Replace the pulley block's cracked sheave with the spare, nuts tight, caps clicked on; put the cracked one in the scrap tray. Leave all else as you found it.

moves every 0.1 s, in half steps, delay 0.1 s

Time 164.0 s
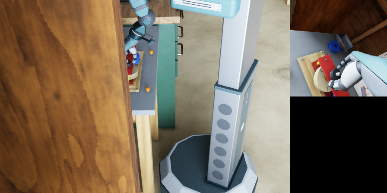C539 R466724589502598518404507474027t516517624i515576625m506543570e470584590

R499500503490516498500
R499498503486524497500m500500502
R500498504486526497500
R500500504486526497500
R500500504485526500500
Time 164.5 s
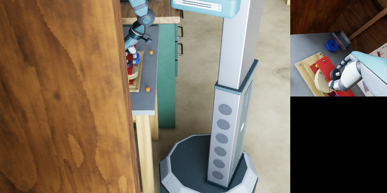C539 R466724589506600507401507490028t516517624i515576625m506543574e470583592

R493500509489522500500
R481500521494516501500
R471500528497512499500
R471500528500508500500
R469500518t499504500
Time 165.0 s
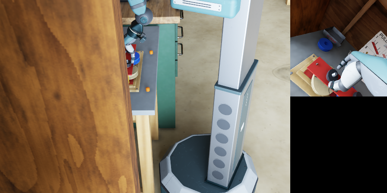C539 R463724593507600499400507506032t516512625i515576625m506543574e470583597

R464500507t500507499
R463500494500498500500t501508499
R466498482500494500500t504509499
R475498472501492502500t507508500
R489500464500490500500t508505500
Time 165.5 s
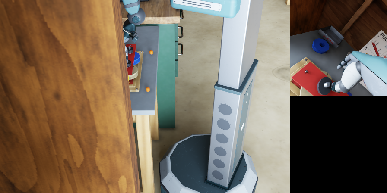C539 R454724592507600500400507504025t510520623i515576625m506543574e470581595

R503500462500490500500t507501501
R516500467500490500500t505498501
R526500475500492500500t500496501
R533500486t498494500
R532500499t497494500
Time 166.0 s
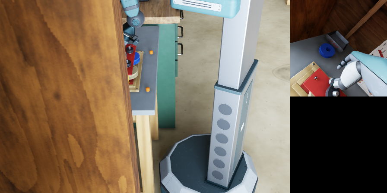C539 R457724584507600500400507496022t518522624i515576625m506543574e470582589

R533502510500502500500t496493500
R528502520500506500500t494492501
R519500529500508500500t492492501
R507500532500508500500t491495500
R497500534500510500500t492499499
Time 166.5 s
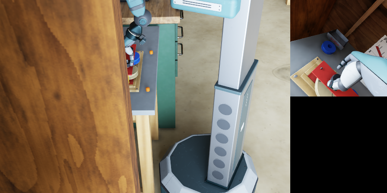C539 R464724588507600500400507501032t517513625i515576625m506543574e470583593

R487500530500508500500t494503499
R480500524500506500500t498504500
R474500516t502504500
R468500507t504506500
R468500496500498500500t504505500
